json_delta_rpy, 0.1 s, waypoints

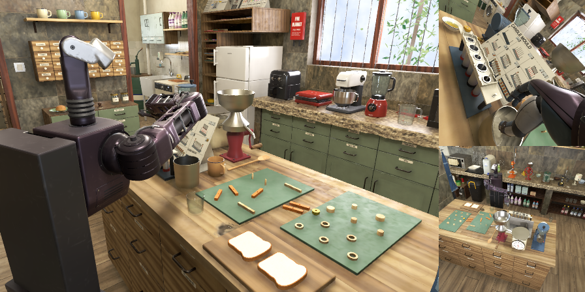R 572 135 1118, 0 0 -100, 100 9 0, 37, tips 12 15 104, 20 64 106, 6 64 105, -9 34 56, -18 33 50. Base. Camera -461 -675 1537, 83 45 -33, 47 -88 -1

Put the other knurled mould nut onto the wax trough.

{"arm": {"position": {"x": -0.4, "y": -0.8, "z": 0.4}, "rotation": {"roll": -0.1, "pitch": -0.2, "yaw": 0.7}, "grip": 0.46, "thumb": {"thumb_x": -0.3, "thumb_y": -1.1, "thumb_z": 0.0}, "index": {"index_x": 0.0, "index_y": 0.8, "index_z": 0.0}, "middle": {"middle_x": 0.0, "middle_y": 0.1, "middle_z": 0.0}, "little": {"little_x": 0.7, "little_y": 0.0, "little_z": -0.8}}, "base": {"forward": -15.1, "left": -41.6, "turn_left": 0.8}}
